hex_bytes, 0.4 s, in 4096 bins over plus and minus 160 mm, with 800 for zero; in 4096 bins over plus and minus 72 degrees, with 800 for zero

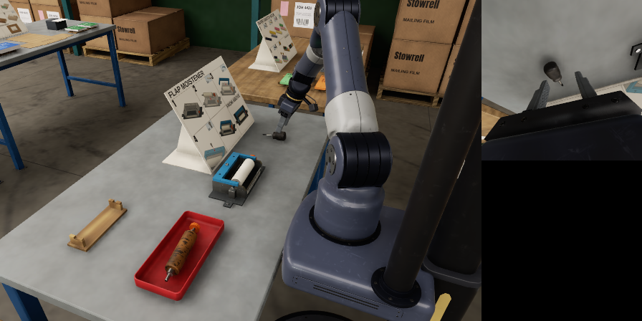R 160 610 1193, -25 96 15, -45 2 -89, 54. Base. Camera 684, 1 54 84, 100 -1 0

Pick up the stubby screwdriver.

86070C8627BD80078C833800800800
